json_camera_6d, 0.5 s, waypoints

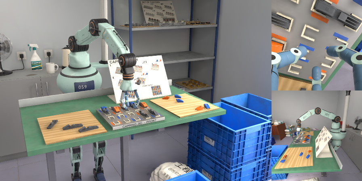R -36 83 1510, 3 97 25, 33 23 -92, 41, tips 0 -28 146, 25 14 147, -25 14 147. Base. Camera 603, -1 -96 -29
{"arm": {"position": [-0.036, 0.083, 1.510], "rotation": [0.944, -0.107, 0.311, 0.327, 0.226, -0.918], "gripper": 0.041, "thumb": [0.000, -0.028, 0.146], "index": [0.025, 0.014, 0.147], "middle": [-0.025, 0.014, 0.147]}, "base": [0.000, 0.000, 0.000]}

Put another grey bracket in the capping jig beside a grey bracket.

{"arm": {"position": [-0.196, 0.117, 1.408], "rotation": [0.994, -0.020, 0.105, 0.107, 0.202, -0.974], "gripper": 0.041, "thumb": [0.000, -0.028, 0.146], "index": [0.025, 0.014, 0.147], "middle": [-0.025, 0.014, 0.147]}, "base": [0.000, 0.000, 0.000]}
